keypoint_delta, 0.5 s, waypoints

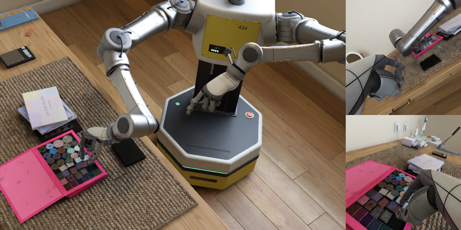R -194 1273 978, -29 91 -29, -75 -3 67, 4, tips 16 36 135, 17 65 135, 6 47 81, -11 43 72. L 197 1134 1098, -14 99 -10, 78 17 61, 0, tips 27 -85 102, 31 -119 131, 6 -44 71, -10 -41 63. Camera 1319, 5 73 68, 100 -8 0

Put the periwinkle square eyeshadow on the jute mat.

R475500481498504514511506513t500501499i499500500m500500500r500500500 L500500500500500500500500500t500500500i500500500m500500499r500500500
